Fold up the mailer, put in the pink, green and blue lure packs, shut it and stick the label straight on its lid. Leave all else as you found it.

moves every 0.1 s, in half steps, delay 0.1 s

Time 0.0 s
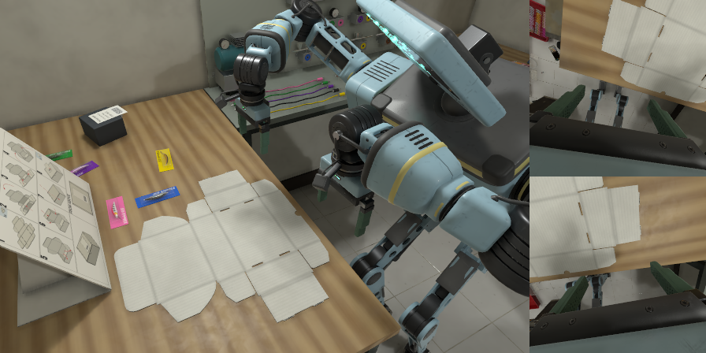C539 R489647466500600499448500586110e527582533 L538639385499600501447499585110e587596326

hold
B500498499
B499493497
B498486495
B497480493
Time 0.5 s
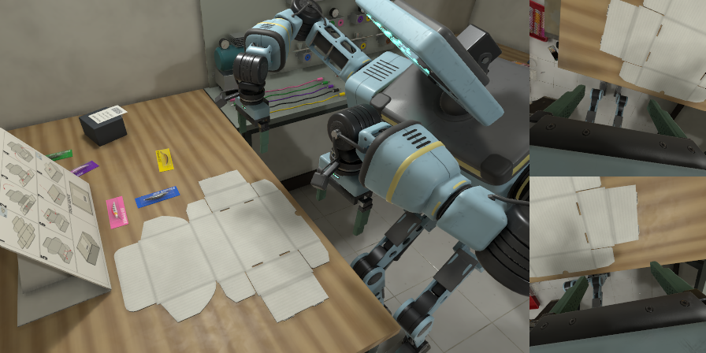C539 R489647469499600500449500586110e526582537 L536639388499600501448499585110e585596329

B496475491
B496470489
B496467488
B495466488
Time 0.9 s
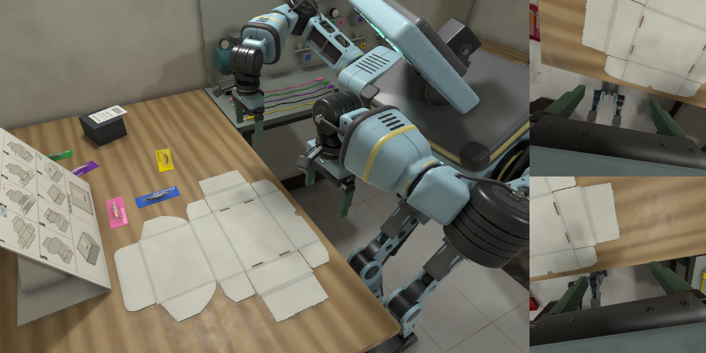C539 R484647486500600500452500588110e524582551 L530639403499600501451499587110e576596342

B495467488
B495468488
B496471489
B496475491
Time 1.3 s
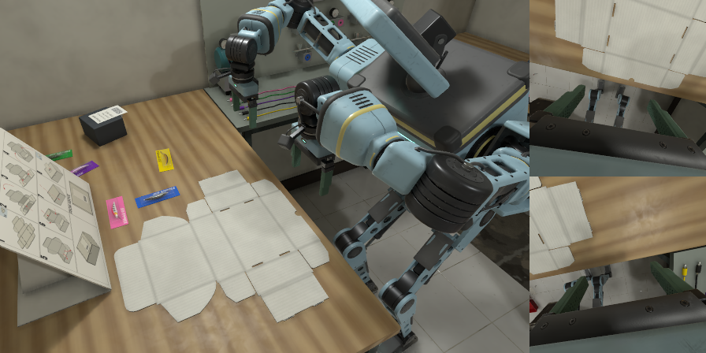C539 R481647504500600499455500589110e523582568 L523639420499600500454499589110e567596357

B497481493
B498487495
hold
hold
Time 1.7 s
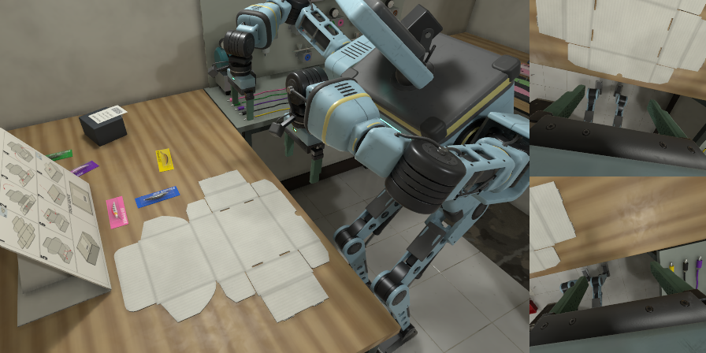C539 R479647513500600499456501590110e523582576 L520639428500600500455499589110e564596364

hold
hold
hold
hold
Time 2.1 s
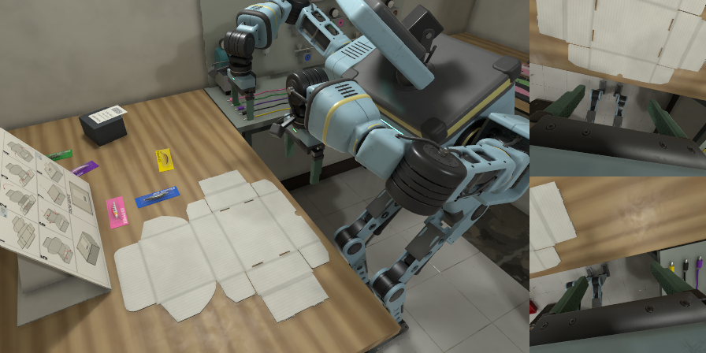C539 R479647512500600499456500590110e523582575 L520639427499600501455499589110e564596363

hold
R500500502
R501498506500502500500
R501498512500506500500
R502498514498508498500e509502511
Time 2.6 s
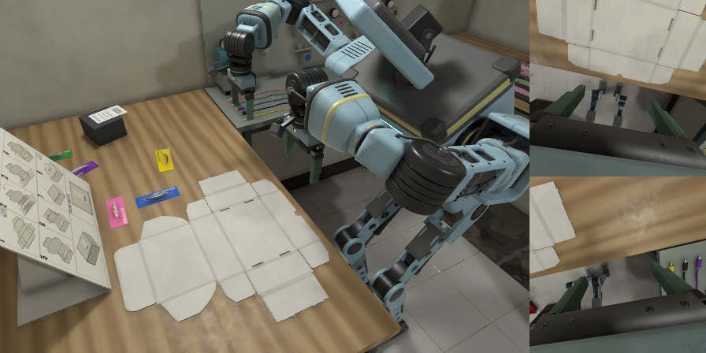C539 R480647513500600499457500590110e523583576 L520639427499600501455499589110e564596363

R502498518498508498500e512504513
R502498520498508498500e514504514
R505498524498510496500e516506516
R507498525498512496500e518508520
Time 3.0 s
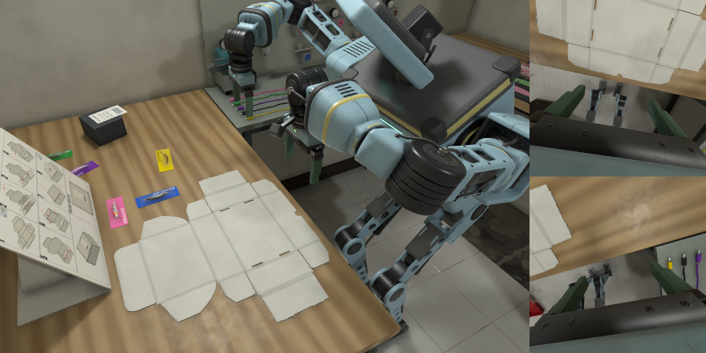C539 R480646516501600498462502593110e525584579 L520639427500600501455499589110e564596363

R507500527498514496500e519512522
R509500527496514496500e519514522
R509502527495514495500e521514524
R511504527495514493500e519520524
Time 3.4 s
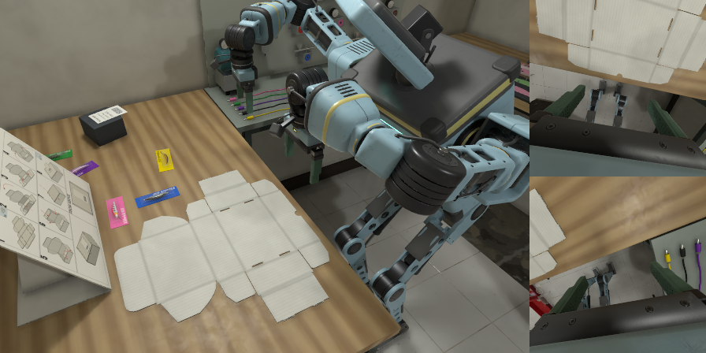C539 R482646523504600494473506596110e531587585 L520639427499600501455499589110e564596363

R513506527493516493500e521524526
R517506524493516491500e521526526
R518508520493514491500e517528522
R518512516491512489500
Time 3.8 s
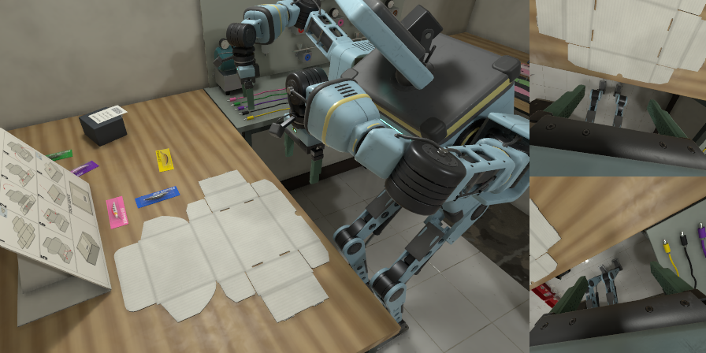C539 R485647528508599489483512598110e534591589 L520639427499600501455499589110e564596363

R520514512491512489500
R519514508491512489500e510536517
R520514502490510487500e508540517
R522514497490506485500e502546514
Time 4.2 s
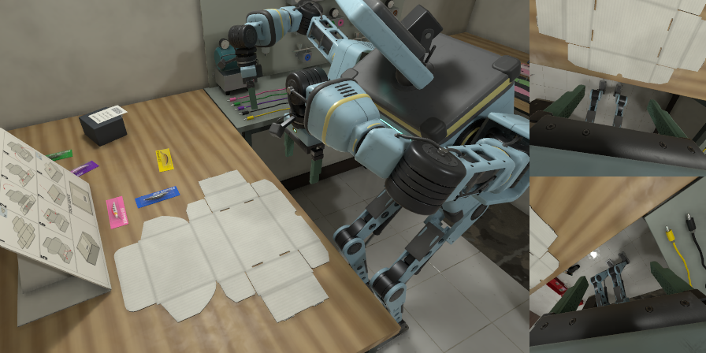C539 R489651530516597480495521598110e537601594 L520639427499600501455499589110e564596363

R521514491490506485500e499548512
R518516486490504487500e495544507
R518516480490502487500e490544503
R515514474490498487500e484542498
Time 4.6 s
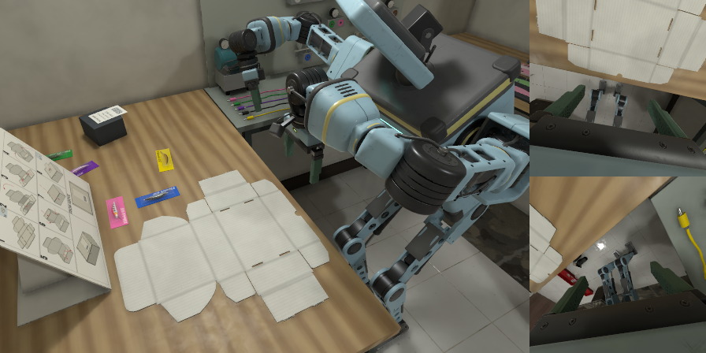C539 R494654528525593472501529596110e536611596 L520639427499600501455499589110e564595363

R512512468491496489500e475544493
R508510463493494491500e472546487
R503506457493492495500e463540480
R500508452496490496500e459536475 Le502498500
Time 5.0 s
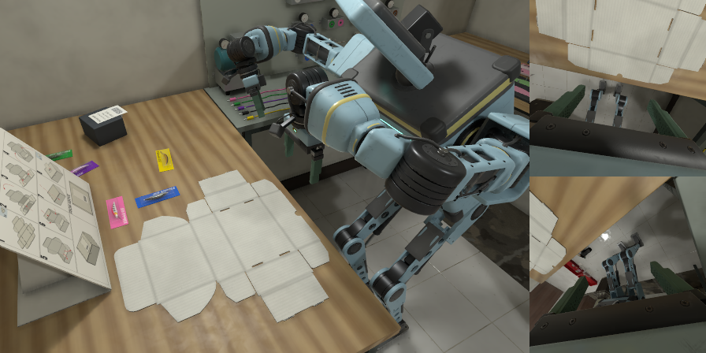C539 R496656520533589467500535594110e530620593 L520639427499600501455499589110e564596363

R495504444496490500500e452532469
R491500439498488502500e447524462
R491496437500486504500e445516456
R491492437501484508500e446506452
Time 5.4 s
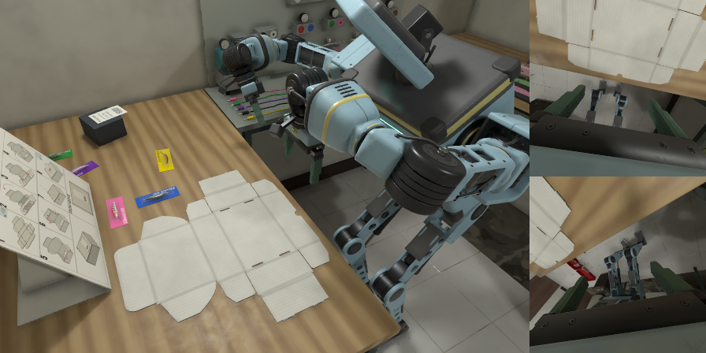C539 R495657510535588468493536593110e522625587 L520639427500600501455499589110e564596363

R493490436503486510500e448502450
R493486438503486512500e452490449
R493484442506486513500e456482451
R494480446508486513500e458478447
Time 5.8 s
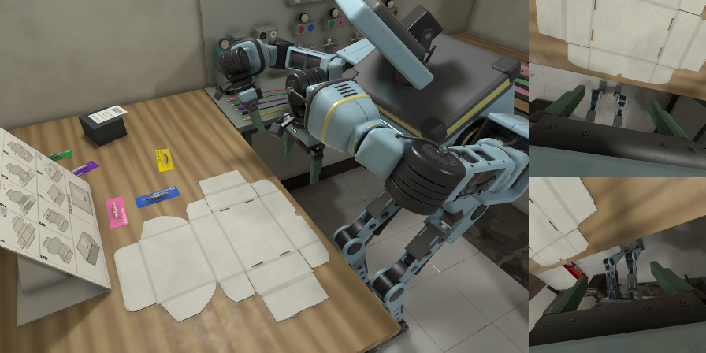C539 R493655496532591474480533592110e510625576 L520639427500600501455499589110e564596363

R494480450510488515500e461472446
R495480454510490515500e468464449
R495482458508490515500e475466457
R496480464508492515500e479464458
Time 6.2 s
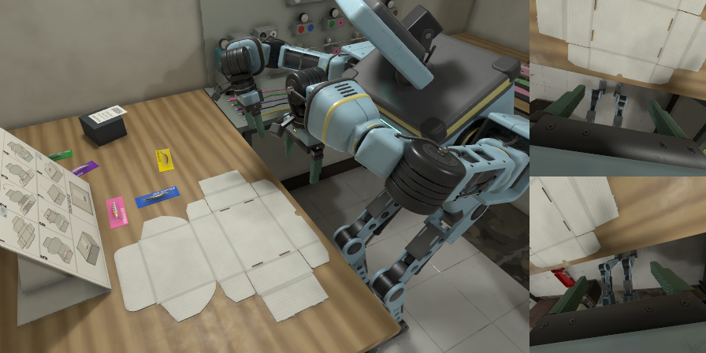C539 R492650483523596485467523592110e501617563 L520639427499600501455499589110e564595363

R496480468510492517500e483464460 Le500500500
R497482472510494515500e485464461 Le500502500
R495482474510494515500e490464469
R495482478508496513500e493468471
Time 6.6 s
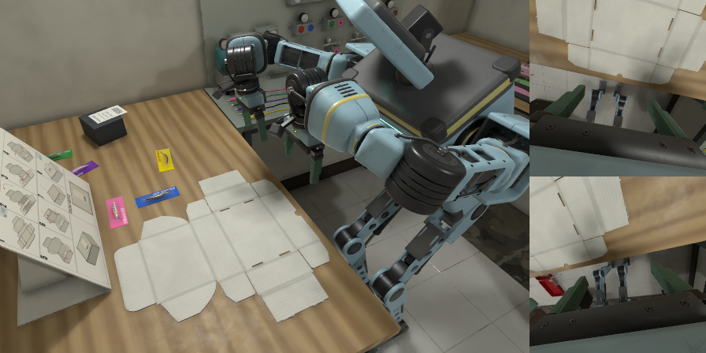C539 R491646477514599492461513591110e498611556 L520639427500600501455499589110e564596363

R498484482507496511500e495470474
R496488486505498511500e498474480
R497490488505498509500e498480482
R499492492505498507500e498484484
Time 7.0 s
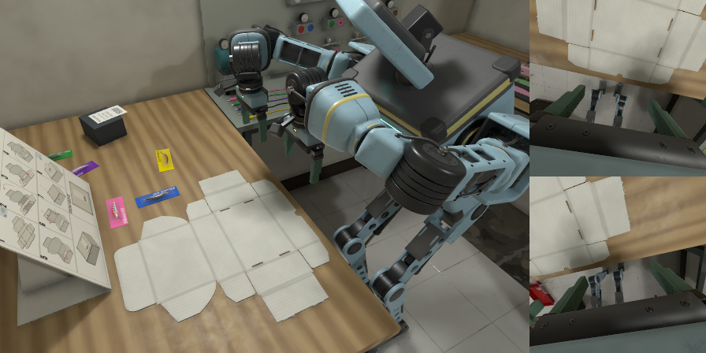C539 R490643473504600498457504590110e497604550 L520639427499600501455499589110e564595363

R499492494e501484492
R498496496500500502500e502490498
R500498498500500502500e500498498
R500500500
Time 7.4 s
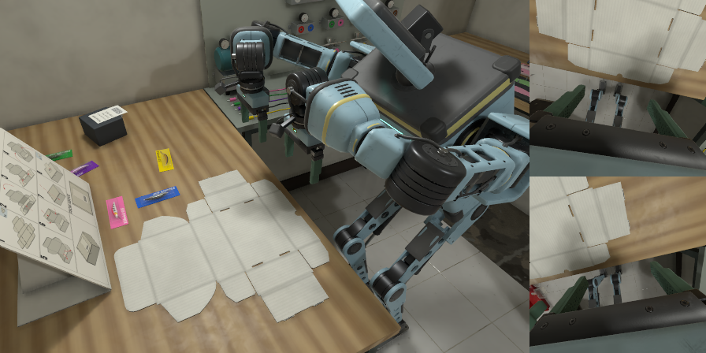C539 R490641472500600500456500590110e497601548 L520639427500600501455499589110e564596363

hold
hold
R485530459503500494494 L504516500500522500460
R470560417505498489500 L508532499502544500460
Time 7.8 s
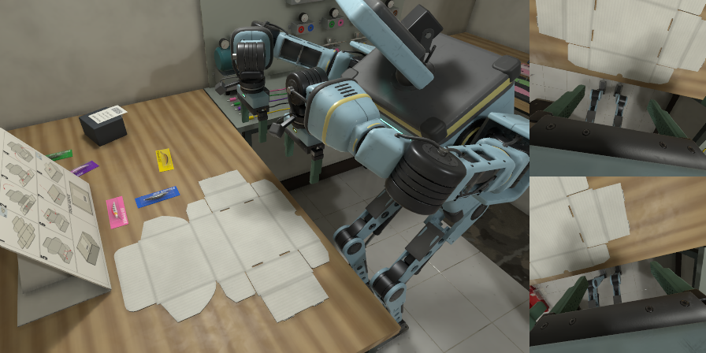C539 R490641471500600500457500590108e495602544 L521639427499600501457499590110e564596363

R462576398507498487500 L508540497502554498460
R462574400507500487500 L510538497502554498460
R462574402505500489500e489532385 L512536501502554500460
R462574402505498489500e500532381 L510536501502552500460
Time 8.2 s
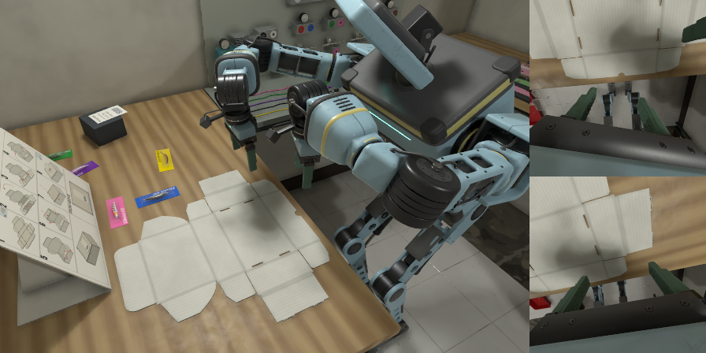C539 R482657450511599505456500590104e491609520 L523648426501600502495499600058e563604361

R465574405505498489500 L510536499502552500460
R468574415505500491500 L508536499502550500464e499524492
R477574444504500496500 L510536499502550498500
R489574475 L510536499502552498500
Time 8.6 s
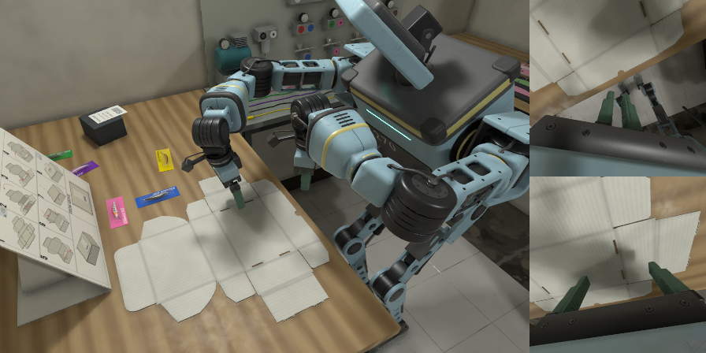C539 R476671433518598509455500589104e493616501 L524655426501600502529497596007e563608359

R495562495 L510538501502554500500
R498542500498500500500 L510538501502554500500
R500528500 L510538499502552500500e502520496
R500530500 L506540497502552498500e502518496
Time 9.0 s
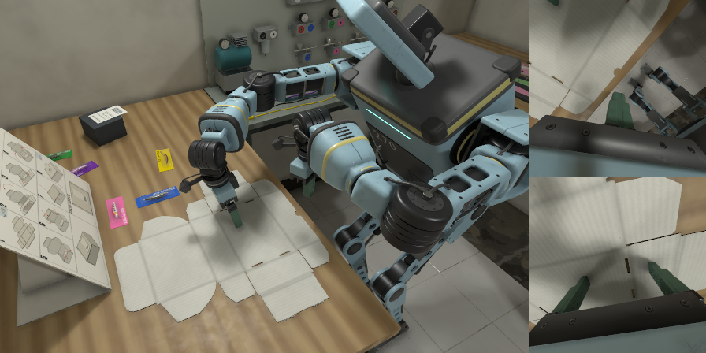C539 R474681429518598509455500589104e494622495 L527664426503600502568496573000e563616358

L504542498502550498500
L504546498502544500500
L502554498502528500500
L500562498
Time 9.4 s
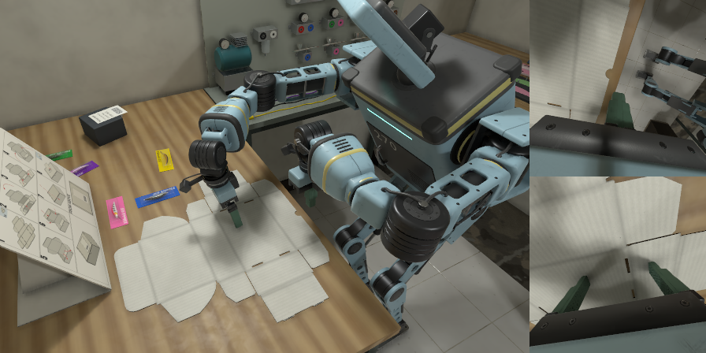C539 R474681429518598509455500589104e494622495 L529672426504600502587495549000e563620357

L498554498
L496538498
L496520498
L496512498
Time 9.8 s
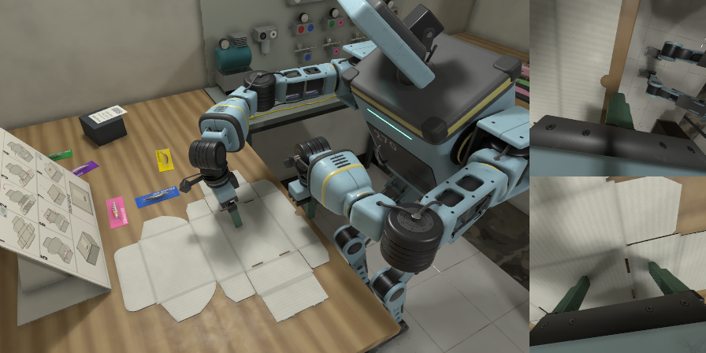C539 R474681429518598509455500589104e494622495 L529682426505600502589495545000e563626357

hold
hold
R500528500 L485508492
R500526500 L474504487500498498500
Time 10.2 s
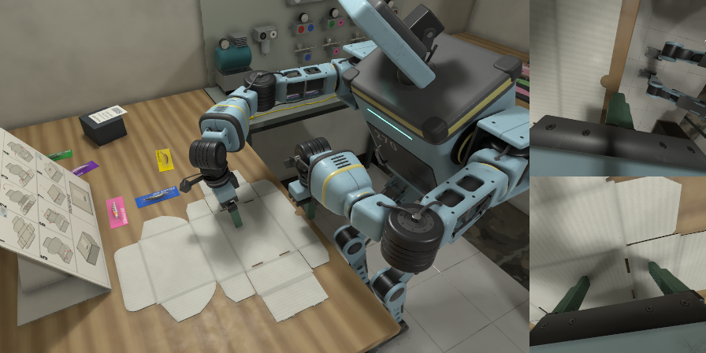C539 R474681429518598509455500589104e494622495 L529682426504600502589495544000e563626357

L472504487
L483502492498498502500
L489496495497498508500
L491490495494498515500e502478496
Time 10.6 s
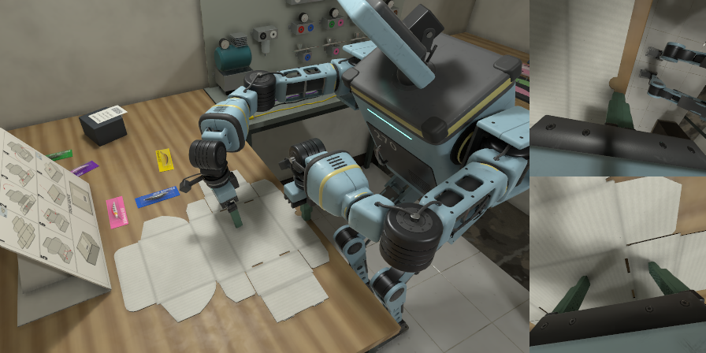C539 R474681429518598509455500589104e494622496 L526682425503600501589497545000e563626357

L489482495490498519500
L487476493488500521500
L483466492488500521500
L479460488490500521500
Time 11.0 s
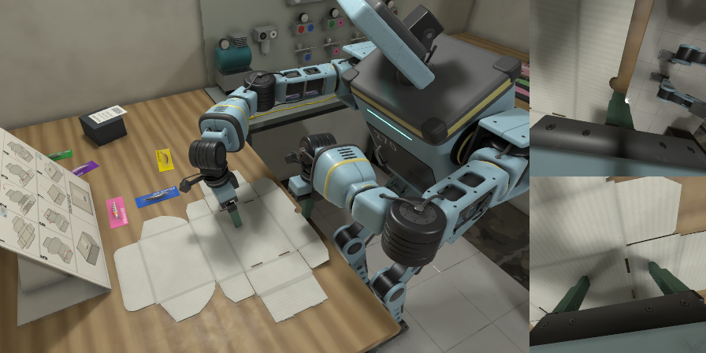C539 R474681429518598509456500590104e494622496 L525678424491599495589511545000e563622357

L473458479490500519500
L468460467492498519500
R502526502 L456468453492498519500
L449480444492500517500
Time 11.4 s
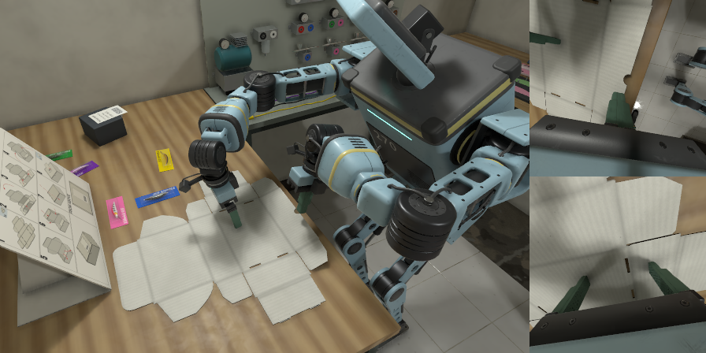C539 R474681429518598509456500590104e494622495 L519669418475596488586527544000e565615355

L447498440490500517500
L449512440490500517500e518498482
L454526447492500517500
L461534456494500515500
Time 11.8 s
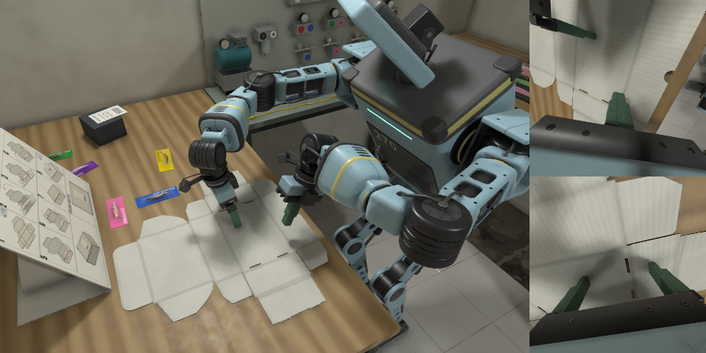C539 R474681429518598509456500590104e494621495 L508671405463591481581541542000e569615351

L470536469493500511500
L478530484495500509500
L485524494
L490516497
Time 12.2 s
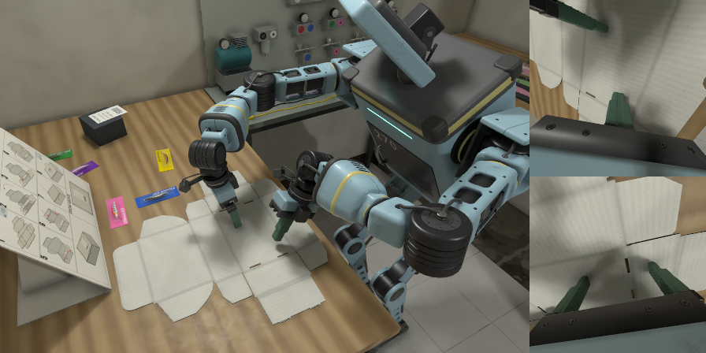C539 R474681429518598509456500590104e494621495 L504677401458588478579547540000e570619350

L494508499
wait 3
L498502498
L496504496
hold
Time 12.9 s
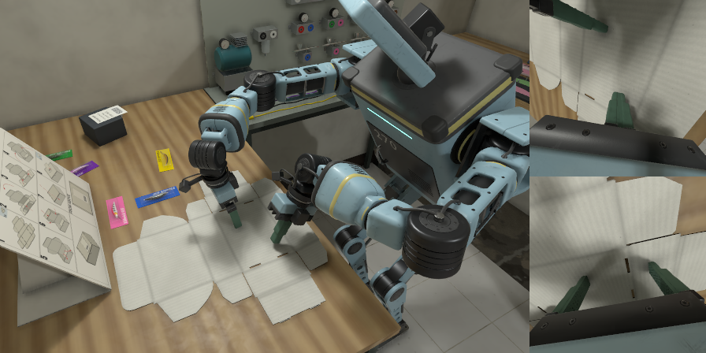C539 R474681429518598509456500590104e494621495 L503678401458588478578547540000e570620350

hold
hold
R502530502 L529486527
R502534502 L559472554502500498500e491480509
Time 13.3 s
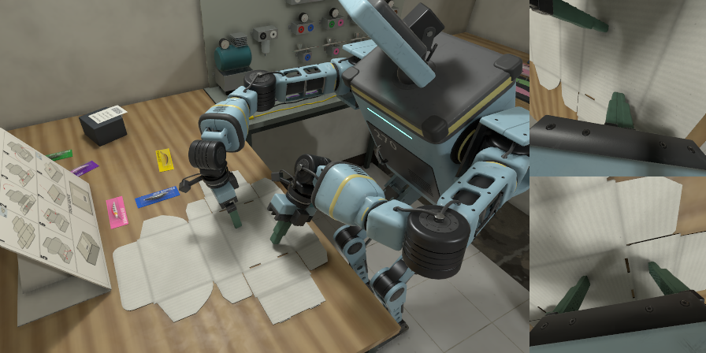C539 R474681429518598509456500590104e494621495 L506677403458588478578547540000e570619350

R502536502 L565476561507502487500e486480516
L559492556513502472500
L555500554516502466500
L553504554516502468500
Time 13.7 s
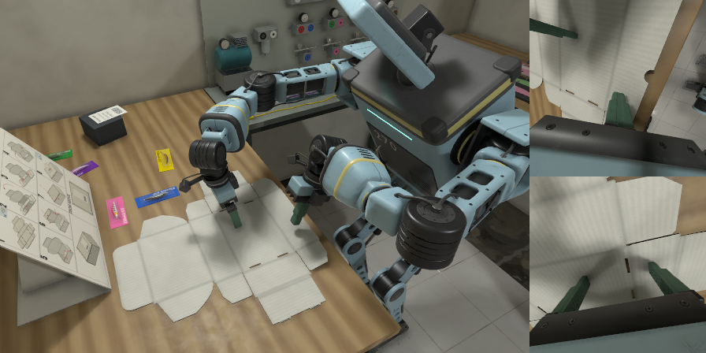C539 R474681429518598509456500590104e494622495 L520674416472595486585531542000e567618353

L544514545513502472500
L532526534510502479500
L516538518507502487500
L505544505
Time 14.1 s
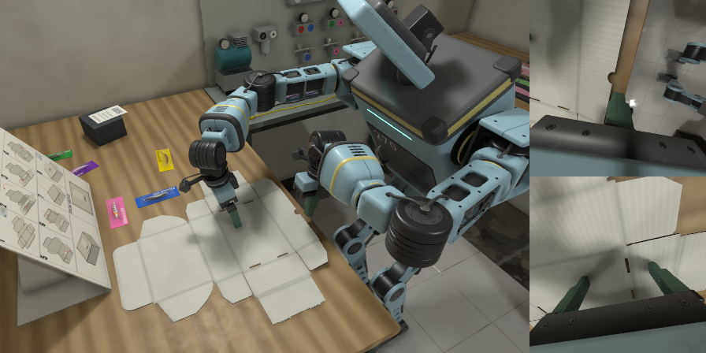C539 R474681429518598509456500590104e494622495 L528679424487599494589515542000e564622356

L498530498
hold
hold
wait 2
L483502492e500492500
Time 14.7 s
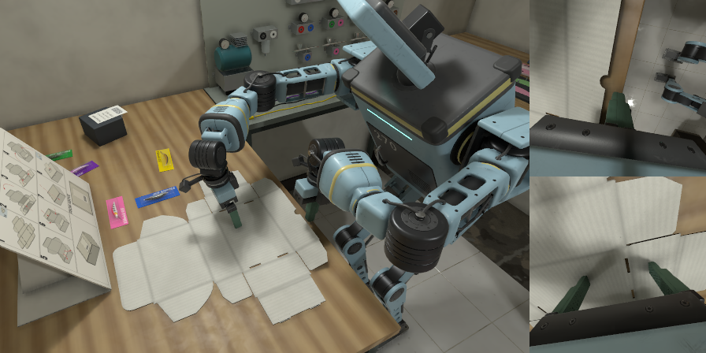C539 R474681429518598509456500590104e494622495 L528682424487599494590514542000e564624356

L472500487
L477496489496498504500
L487494495495500511500
L487488495492500519500
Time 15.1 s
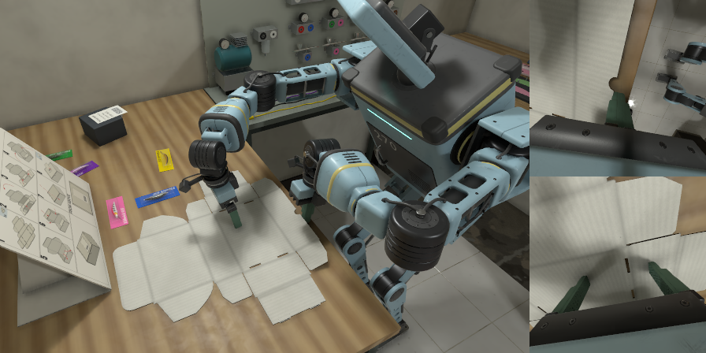C539 R474681429518598509456500590104e494622495 L525682422486599493589515543000e564623356

L485482494491500523500
L481476490489500523500
L478474484490500521500
L471472475494500515500
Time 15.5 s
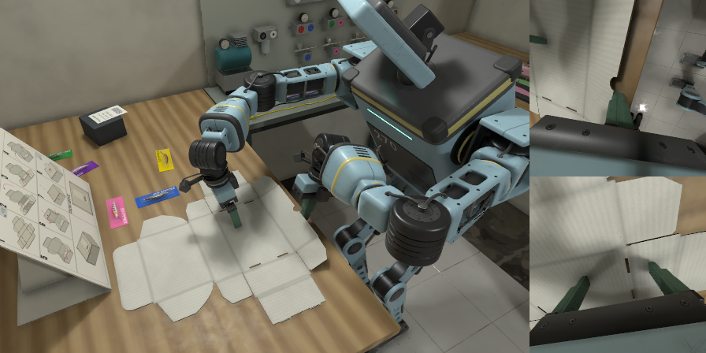C539 R474681429517598509456500590104e494622495 L523677421470594485585534540000e564619356

L465470462
R502536504 L456470451
L449476444500498496500
L447490440500498498500e520488480
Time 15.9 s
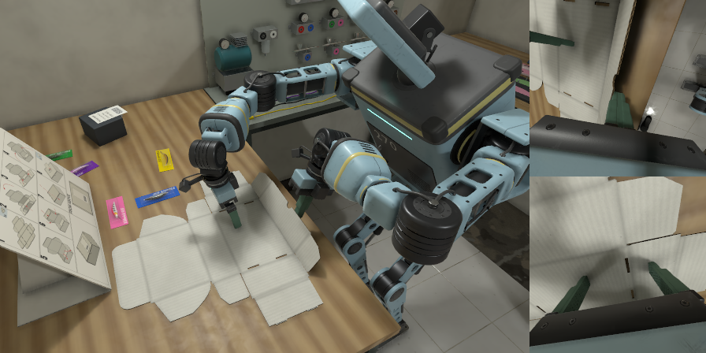C539 R474681429517598508457500590104e494622495 L518671416465592484584538539000e567616353

L449506440496498504500
L453522441493498511500
L458534449493500513500
L465538462493500511500
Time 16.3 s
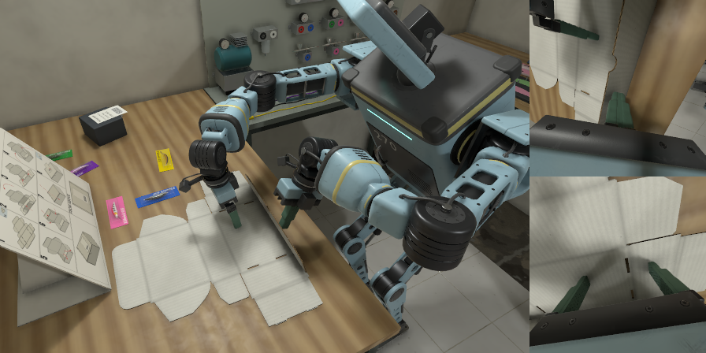C539 R474681429517598508457500590104e494622495 L507672404462591482582542539000e571617349

L475536477495498507500
L482530484
L484530486498498500500
L486530486
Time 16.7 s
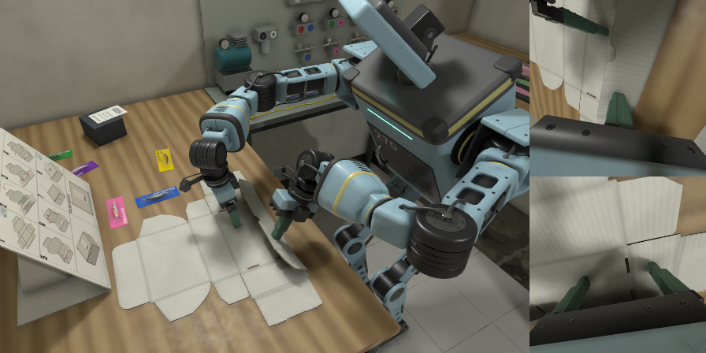C539 R474681429517598508457500590104e494622495 L504675401457588480580547537000e571619349

hold
L488526487
hold
hold
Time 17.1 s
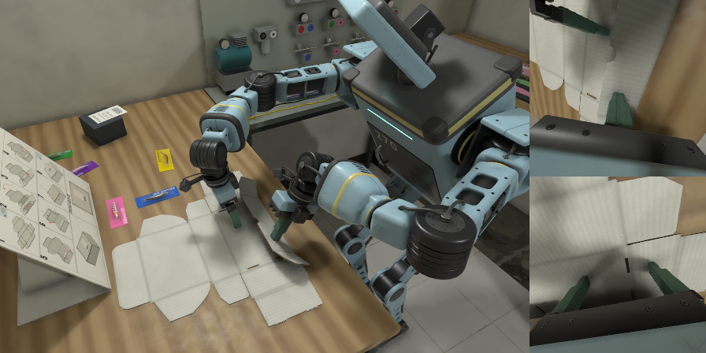C539 R474681429517598508457500590104e494622495 L503676401456588480579548537000e571619349

hold
hold
hold
hold
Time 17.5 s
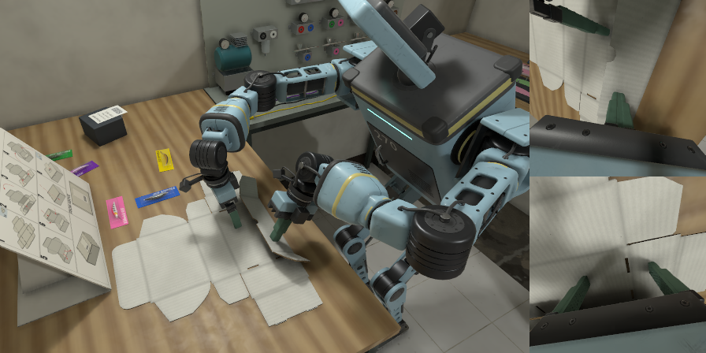C539 R474681429517598508457500590104e494622495 L503676401456588480579548537000e571619349

hold
hold
hold
hold
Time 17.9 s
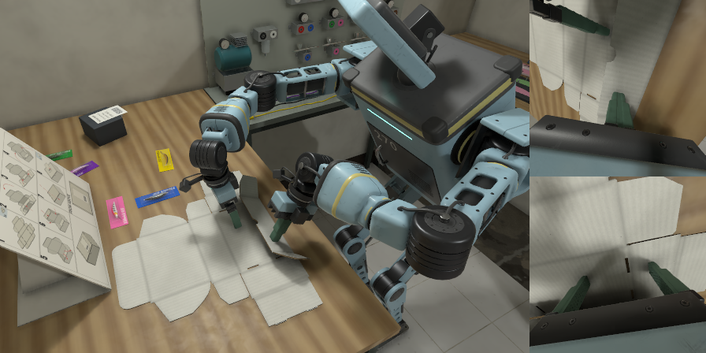C539 R474681429517598508457500590104e494622495 L503676401457588480579548537000e571619349

hold
hold
hold
hold
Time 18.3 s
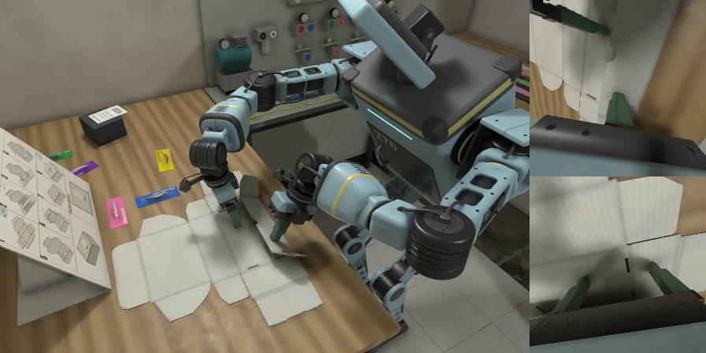C539 R474681429517598508457500590104e494622495 L503676400457588480580548537000e571620349

hold
hold
hold
hold
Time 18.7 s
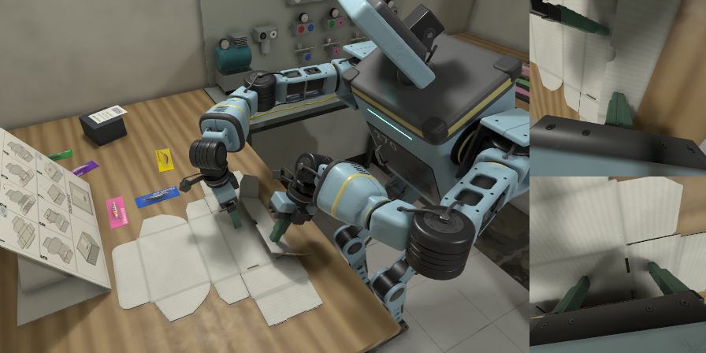C539 R474681429517598508457500590104e494622495 L503676400457588480580548537000e571620349

hold
hold
hold
hold
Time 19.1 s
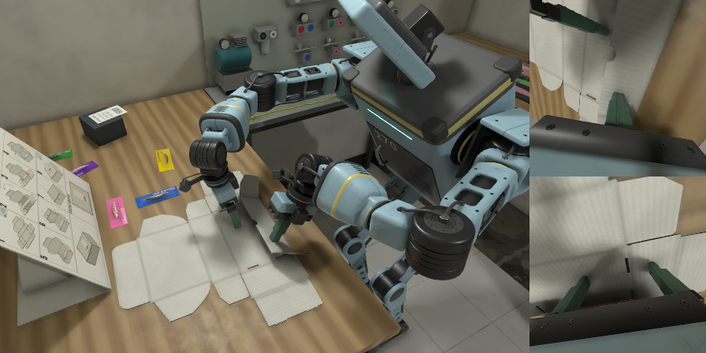C539 R474681429517598508457500590104e494622495 L503677400457588480580548537000e571620349

hold
hold
hold
hold
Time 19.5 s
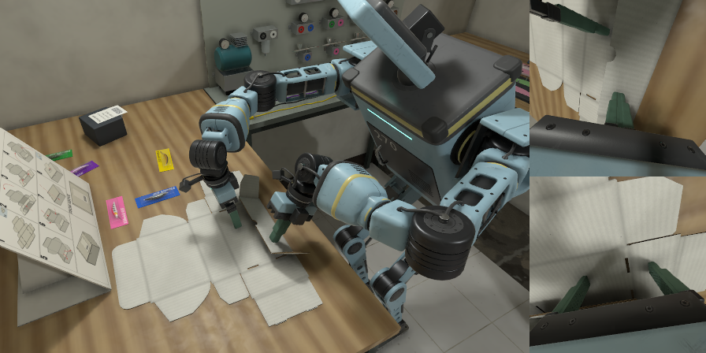C539 R474681429517598508457500590104e494622495 L503677400457588480580548537000e571620349

L501498490502500496500
L509480493503500494500
L529468505511486491500e509474493
L548466519519468488500e505480495
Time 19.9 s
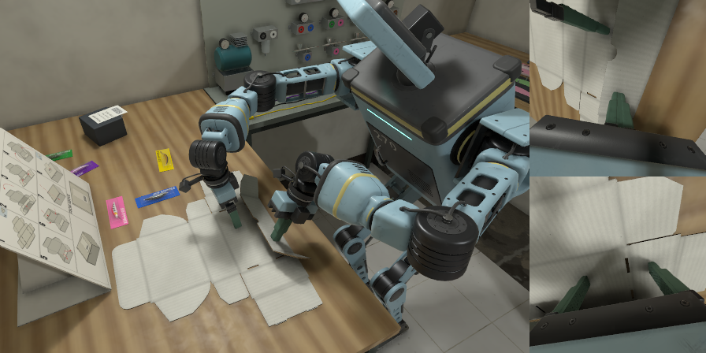C539 R474681429517598508457500590104e494622495 L505673400459590482581544539000e572617348

Re500512500 L566474529525454487500e505492495
L572488528529446487500
L555508504536448484500
L536530478542452481500
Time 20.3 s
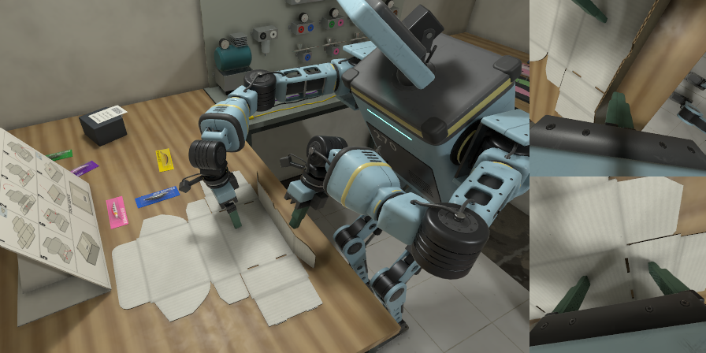C539 R474681429517598508457500590104e494621495 L517668405471595487568530567000e573616346

L524536463544454483500
L524536463544456483500
L524536463546456483500
L520534461542456483500
